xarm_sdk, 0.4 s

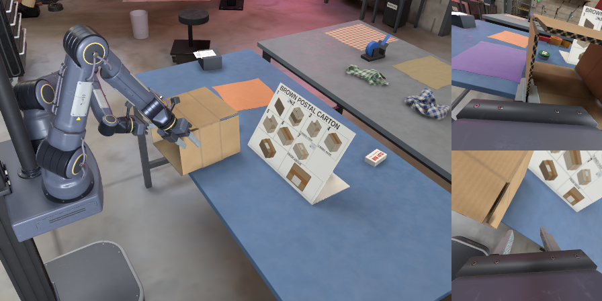R 487 -180 189, 55 -10 -83, 50 -75 42, 57. L 497 149 79, 95 2 -31, 6 -99 12, 3. Base. Camera -21 -1268 1083, 41 68 -61, 86 -51 1
right.set_servo_cartesian([486.8, -180.5, 188.9, 153.1, -21.4, 44.1])
right.set_gripper_position(440)
left.set_servo_cartesian([497.4, 149.1, 79.2, 159.4, -70.6, 22.9])
left.set_gripper_position(22)
base.move(0.0, 0.0, 0.0)

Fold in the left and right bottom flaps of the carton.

right.set_servo_cartesian([465.7, -181.0, 179.6, 154.6, -31.5, 37.6])
right.set_gripper_position(417)
left.set_servo_cartesian([497.4, 149.1, 79.4, 158.6, -70.5, 23.5])
left.set_gripper_position(26)
base.move(0.0, -0.1, 0.0)
